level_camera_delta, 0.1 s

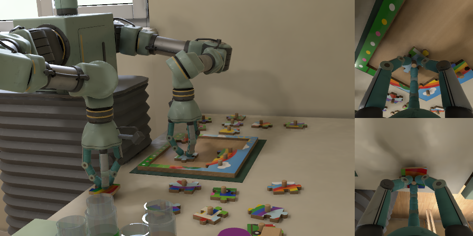R -190 399 1017, -3 100 3, -73 0 -68, 7, tips 0 -12 146, 10 6 146, -10 5 146. L 5 411 1258, 0 100 1, 62 -1 78, 15, tips 0 16 146, 13 -8 146, -14 -8 146. Base. Camera 439, -1 24 97, 100 5 0

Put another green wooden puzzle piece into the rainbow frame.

R527479541500482500493t500508496i490495494m510494494 L505484504500500500508t500502500i505497500m497497500
